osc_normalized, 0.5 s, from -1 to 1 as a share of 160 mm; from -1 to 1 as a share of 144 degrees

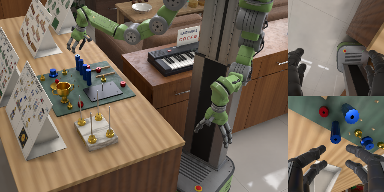R 249 -778 915, 6 -34 -94, 99 17 0, 40, tips 18 -28 146, 18 28 146, -18 28 146, -18 -28 147. L 383 251 908, 0 0 -100, 0 -100 0, 126, tips 18 74 147, 18 -74 147, -18 -74 147, -18 74 147. Base. Camera 1532 731 1956, -65 -49 -58, -63 78 4

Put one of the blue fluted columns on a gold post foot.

[0.001, -0.005, -0.213, 0.000, 0.000, 0.000, 0.48, 0.000, 0.011, 0.000, 0.000, -0.024, -0.004, 0.000, -0.024, -0.004, 0.000, 0.024, -0.004, 0.000, 0.000, 0.000, 0.000, 0.000, 0.000, -1.00, 0.000, 0.000, 0.000, 0.000, 0.000, 0.000, 0.000, 0.000, 0.000, 0.000, 0.000, 0.000, 0.000, 0.000, 0.000]
